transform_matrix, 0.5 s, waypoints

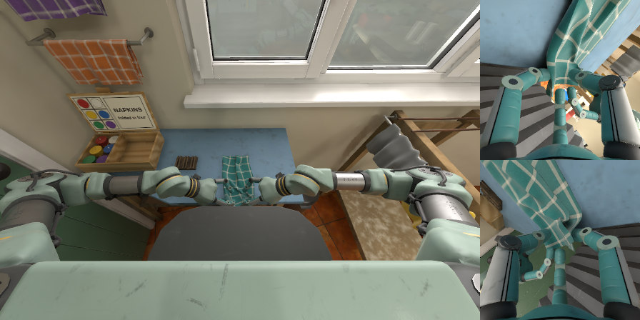R 339 -29 39, 9 69 -72, -91 -24 -35, 31, tips 0 -23 147, 20 12 146, -20 12 146. L 335 41 37, 10 -69 -72, 91 -23 35, 31, tips 0 23 147, 20 -12 147, -20 -12 146. Base. Head 0 54. Camera 97 0 619, 58 0 -82, 0 -100 0
right matrix: 0.414 -0.905 0.094 0.339 -0.682 -0.241 0.690 -0.029 -0.602 -0.350 -0.718 0.039; gripper: 0.031; thumb: 0.000 -0.023 0.147; index: 0.020 0.012 0.146; middle: -0.020 0.012 0.146
left matrix: 0.403 0.910 0.101 0.335 0.686 -0.227 -0.691 0.041 -0.606 0.348 -0.715 0.037; gripper: 0.031; thumb: 0.000 0.023 0.147; index: 0.020 -0.012 0.147; middle: -0.020 -0.012 0.146
base: 0.000 0.000 0.000
head: -0.002 0.950

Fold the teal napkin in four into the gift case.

right matrix: 0.415 -0.905 0.094 0.351 -0.682 -0.241 0.690 -0.025 -0.602 -0.351 -0.717 0.037; gripper: 0.030; thumb: 0.000 -0.024 0.146; index: 0.021 0.012 0.147; middle: -0.019 0.012 0.146
left matrix: 0.403 0.910 0.100 0.343 0.685 -0.228 -0.692 0.037 -0.606 0.348 -0.715 0.037; gripper: 0.029; thumb: 0.000 0.024 0.147; index: 0.020 -0.011 0.147
